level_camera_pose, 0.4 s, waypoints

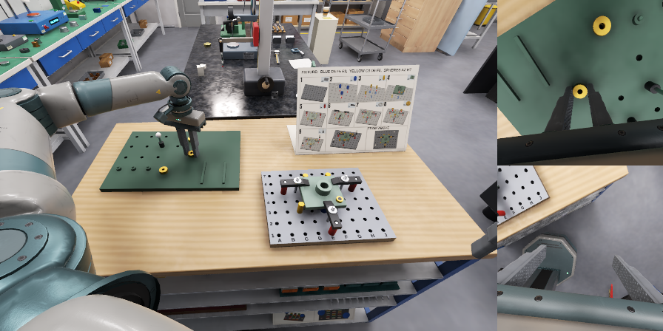R 429 350 126, 0 100 0, 86 0 -51, 128. L -204 540 605, 0 100 0, -95 0 32, 26. Base. Head 31 45. Camera 574, 0 71 71, 100 0 0
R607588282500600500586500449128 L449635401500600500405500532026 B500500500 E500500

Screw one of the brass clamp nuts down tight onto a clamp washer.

L453622400500600500402500522000
